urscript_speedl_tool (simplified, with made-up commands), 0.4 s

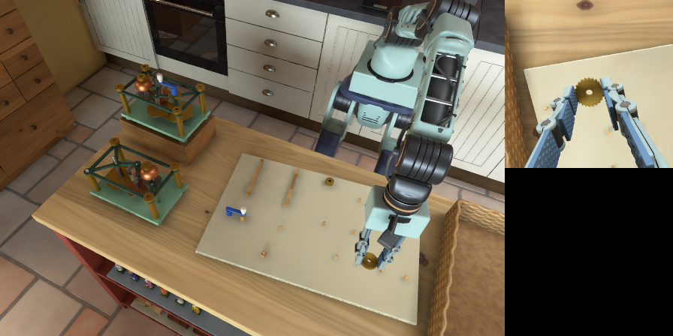R 260 680 316, -3 99 -12, -97 0 23, 34. Base. Camera 1703, 1 77 63, 100 -1 0

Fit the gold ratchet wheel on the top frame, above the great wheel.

speedl(in_tool([0.000, 0.000, 0.000, 0.00, 0.00, 0.00]), a=5)
rq_move(255)
set_base([0.000, -0.030, 0.000])
